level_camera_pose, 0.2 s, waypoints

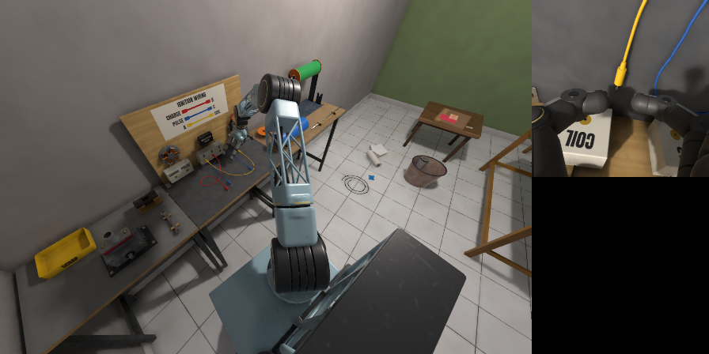R -185 774 963, -19 97 14, -52 2 -86, 24, tips 0 -24 158, 30 125 157, 0 22 160, -30 125 157. Base. Camera 830, 0 75 66, 100 0 0
R454693491481597514448502414024t500500500i500500500m500500500r500500500 B500500500

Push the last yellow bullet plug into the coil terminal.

R454694491481597514448503414023r500501500
